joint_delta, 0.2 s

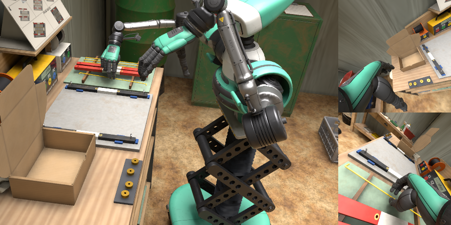R joints 82 74 -77 84 126 -67 -71, 514 -346 906, 4 11 -99, 33 94 11, 13, tips 15 32 124, 24 61 126, 6 61 125, -10 40 66, -21 39 59. L joints 116 67 -48 104 88 -114 34, 413 323 1268, 0 0 -100, -100 0 0, 96, tips 15 12 123, 21 -106 124, 4 -106 125, -13 -107 122, -28 -104 102. Torso joints 221. Base. Camera 589 1151 1701, -20 -81 -55, -98 18 9

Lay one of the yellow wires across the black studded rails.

R491500498501500511497501t500500500i500500500m500500500l499500499 B500500500
